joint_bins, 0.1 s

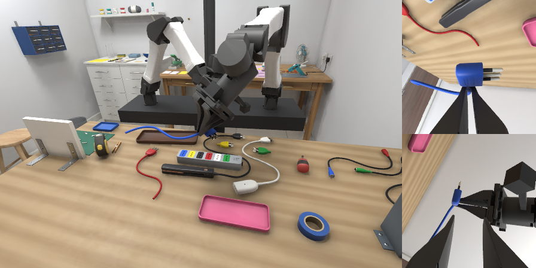R joints 62 27 113 -38 156 73, 424 93 992, 99 -8 -9, 11 46 88, 37. L joints 19 36 66 41 60 -4, 532 54 974, 33 -64 -69, 61 71 -36, 6. Camera 978 141 1227, -85 -17 -50, -17 98 -4

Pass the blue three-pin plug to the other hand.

124 131 123 128 126 127 126 123 124 134 125 117 123 0
